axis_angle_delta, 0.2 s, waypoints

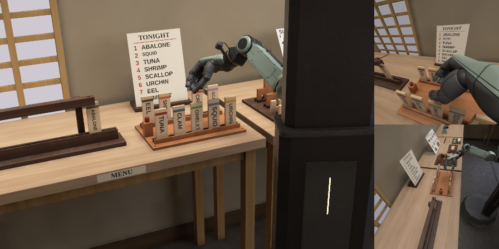R 447 346 184, -20 61 -77, 92 38 6, 32, tips 20 31 149, 27 82 150, 5 82 150, -16 82 145. Camera -1300 333 757, 92 2 -38, 1 -100 -4

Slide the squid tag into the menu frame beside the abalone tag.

position: 0.8 -5.2 -0.8; rotation: -0.72 0.69 0.09 0.4; gripper: 3.2; thumb: 0.0 0.0 0.0; index: 0.0 0.1 0.0; middle: 0.0 0.0 0.0; ring: 0.0 -0.1 0.0
